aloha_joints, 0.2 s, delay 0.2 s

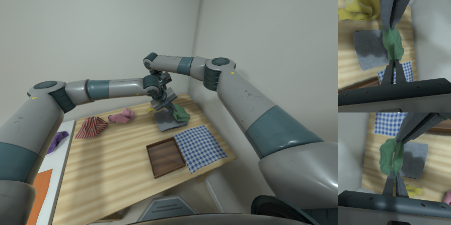R joints 91 4 -98 57 86 -98 -143, 726 -63 167, -3 -29 -96, -28 92 -27, 8. L joints 84 20 -92 105 -110 60 105, 611 -93 167, 24 -44 -86, 21 -85 49, 7. Torso joints 736. Base. Camera 137 -9 661, 68 -8 -73, -11 -99 0
[1.473, 0.344, -1.603, 1.826, -1.915, 1.052, 1.830, 0.05, 1.586, 0.064, -1.717, 0.993, 1.505, -1.713, -2.499, 0.06, 0.736, 0.000, 0.000, 0.000]

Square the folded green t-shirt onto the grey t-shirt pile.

[1.434, 0.399, -1.634, 1.875, -1.964, 1.054, 1.839, 0.04, 1.538, -0.022, -1.740, 0.932, 1.470, -1.706, -2.467, 0.05, 0.736, 0.000, 0.000, 0.000]
